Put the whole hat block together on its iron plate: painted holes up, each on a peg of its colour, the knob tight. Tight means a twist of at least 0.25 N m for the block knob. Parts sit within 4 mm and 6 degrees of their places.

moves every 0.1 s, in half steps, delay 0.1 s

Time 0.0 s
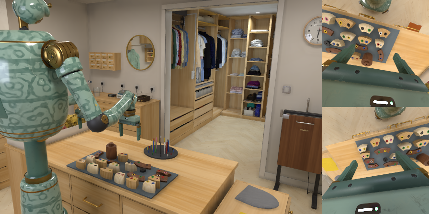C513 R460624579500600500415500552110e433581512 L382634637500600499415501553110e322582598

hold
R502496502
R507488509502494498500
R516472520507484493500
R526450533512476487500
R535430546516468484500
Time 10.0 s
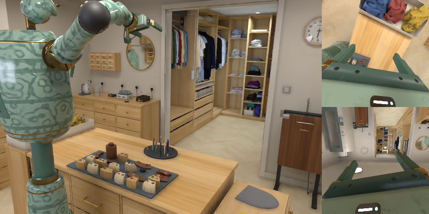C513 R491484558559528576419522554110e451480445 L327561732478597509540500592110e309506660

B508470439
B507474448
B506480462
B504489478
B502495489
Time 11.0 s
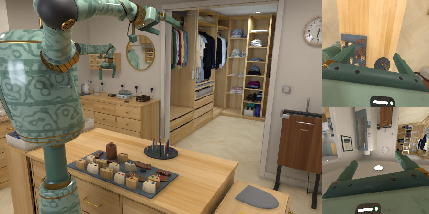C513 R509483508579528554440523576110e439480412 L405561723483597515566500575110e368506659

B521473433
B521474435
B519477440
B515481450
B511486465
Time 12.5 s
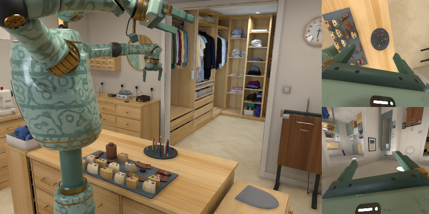C513 R519484457592528528465522591110e420480389 L485561693487597521586500551110e429506646

R498502502 L498502502
R502510498e496502504 L500510498e500510500
R502520496e491508505 L502520496e500522500
R500530498e489518507 L500528498e500532500
R498538502e491526505 L498538502e500538500
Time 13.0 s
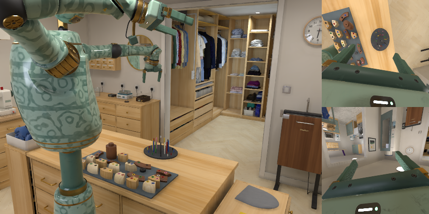C513 R519487457592528528465522591110e419481389 L485564694487597521586500552110e429508646

R496546502e494534503 L498548502e500544500
R498550500e496538502 L500550500e500546500
R500550498e498538502 L500548498e500546500
R500540498e496534504 L500540498e500540500
R500540498e496534504 L500540500e500540500
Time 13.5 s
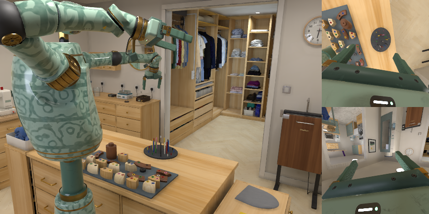C513 R518499457592528528465522591110e418490390 L484576694487597521586500552110e429520646

R498542500e498538502 L498542500e500542500
R498538502e498536502 L498538500e500540502
R500540500e498534504 L500538500e500540500
R500540498e496534504 L500538500e500540500
R500540500e498536504 L500540500e500542502
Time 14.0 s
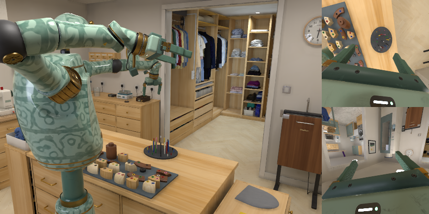C513 R519510457592528528466522591110e417500391 L485587694488597521586500551110e429531646

R500540500e498538502 L498540500e500542502
R498542500e498538502 L498542500e500542502
R498538500e496534504 L500538500e500540502
R500538500e496534504 L500538500e500538502
R500540500e498536504 L498540500e500540502
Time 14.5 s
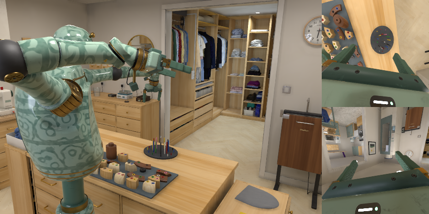C513 R519522457592528528465522591110e416510392 L485599694488597521586500551110e428543647

R500542500e496538504 L498542500e498542502
R498542500e496536504 L500542500e500544502
R498540500e496536504 L500540500e500542502
R500538500e496534504 L500540500e498540504
R500534500e493532507 L500536500e498538504
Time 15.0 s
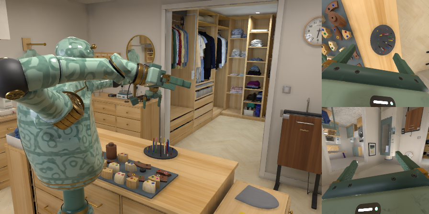C513 R519533457592528528465522591110e415520393 L485610694488597520586500552110e428554647

R498526498e489526511 L500526500e498534504
R498516500e491514509 L498514500e498522502
R498506500e495502506 L498506500
hold
hold
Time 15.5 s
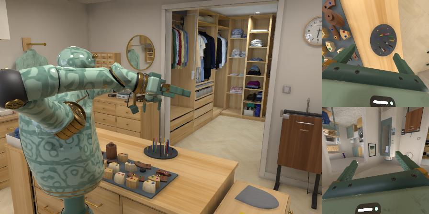C513 R518539457592528528465522591110e413525395 L485616694488597521586500551110e428561648

hold
hold
hold
R500506500 L498506500
R500516500e498510502 L500514498e500516502
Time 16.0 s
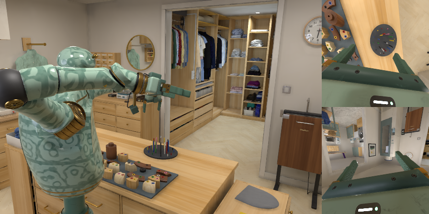C513 R518539457592528528466522591110e413525395 L485616694488597521586500551110e428561648

R500526500e495518507 L500524498e500528502
R500534500e493528507 L500536500e500536504
R500540500e498536504 L500542502e500540504
R500552500e502544498 L500550500e500546504
R500550500e502544498 L500550498e500546504
